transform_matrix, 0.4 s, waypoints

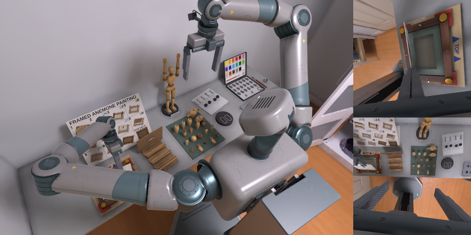R 442 -22 600, 0 0 -100, 0 -100 0, 128. L 425 395 137, -47 3 -88, 88 11 -47, 0. Base. Camera -121 415 1132, 56 -33 -76, -47 -88 5
right matrix: 1.000 0.000 -0.003 0.442 0.000 -1.000 -0.001 -0.022 -0.003 0.001 -1.000 0.600; gripper: 0.128
left matrix: -0.084 0.877 -0.473 0.425 0.994 0.109 0.026 0.395 0.075 -0.468 -0.881 0.137; gripper: 0.000
base: 0.000 0.000 0.000

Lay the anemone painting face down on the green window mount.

right matrix: 1.000 0.000 -0.002 0.442 0.000 -1.000 0.000 -0.022 -0.002 0.000 -1.000 0.601
left matrix: -0.079 0.876 -0.476 0.424 0.994 0.107 0.032 0.392 0.079 -0.471 -0.879 0.134
